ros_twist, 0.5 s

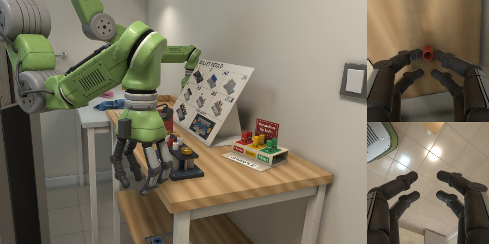R 463 -374 75, 0 0 -100, 90 -44 0, 28, tips 18 -22 147, 18 22 147, -18 22 147, -18 -22 147. L 460 578 27, 0 0 -100, 97 23 0, 15, tips 18 15 147, 18 -16 147, -18 -14 147, -18 13 146. Base. Camera 601 -901 346, -11 96 -26, 99 12 4

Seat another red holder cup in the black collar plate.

right_twist: {linear: {x: 0.000, y: 0.000, z: 0.000}, angular: {x: 0.00, y: 0.00, z: 0.00}}
right_gripper: {position: 0.028}
right_thumb: {thumb_x: 0.000, thumb_y: 0.000, thumb_z: 0.000}
right_index: {index_x: 0.000, index_y: 0.000, index_z: 0.000}
right_middle: {middle_x: 0.000, middle_y: 0.000, middle_z: 0.000}
right_ring: {ring_x: 0.000, ring_y: 0.000, ring_z: 0.000}
left_twist: {linear: {x: -0.026, y: -0.014, z: 0.048}, angular: {x: 0.00, y: 0.00, z: 0.00}}
left_gripper: {position: 0.000}
left_thumb: {thumb_x: 0.000, thumb_y: -0.032, thumb_z: -0.012}
left_index: {index_x: 0.000, index_y: 0.045, index_z: -0.017}
left_middle: {middle_x: 0.000, middle_y: 0.034, middle_z: -0.018}
left_ring: {ring_x: 0.000, ring_y: -0.036, ring_z: -0.018}
cmd_vel: {linear: {x: 0.000, y: 0.000}, angular: {z: 0.000}}
